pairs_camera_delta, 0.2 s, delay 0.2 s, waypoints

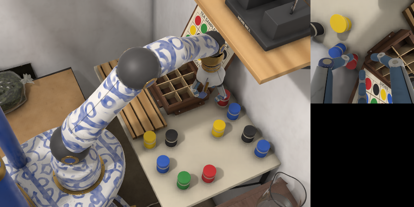R 185 -37 1361, 9 53 84, -64 -62 46, 49, tips 0 -33 146, 28 16 146, -28 16 146. Base. Camera 2054, 1 -57 -82

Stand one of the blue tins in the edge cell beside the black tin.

position x=+77 y=+34 z=-12 rotation rx=+0.0 ry=-0.2 rz=-0.3 grip=-1 thumb thumb_x=+0 thumb_y=+0 thumb_z=+0 index index_x=+0 index_y=+0 index_z=+0 middle middle_x=+0 middle_y=+0 middle_z=+0 | base forward=+0 left=+0 turn_left=+0.0
